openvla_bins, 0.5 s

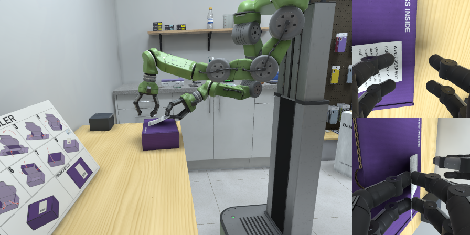R -37 -13 1152, -84 53 -8, -49 -82 -29, 0, tips 18 -5 146, 18 6 146, -18 5 146, -18 -6 145. L -144 -23 1126, -14 96 25, -99 -11 -12, 40, tips 18 28 147, 18 -28 147, -18 -27 146, -18 28 146. Base. Camera 404, -4 -96 -26

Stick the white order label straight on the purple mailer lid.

130 135 130 131 136 97 0 128 128 128 128 128 128 128 128 128 128 128 128 129 152 142 128 128 128 82 128 128 128 128 128 128 128 128 128 128 128 128 128 128 128
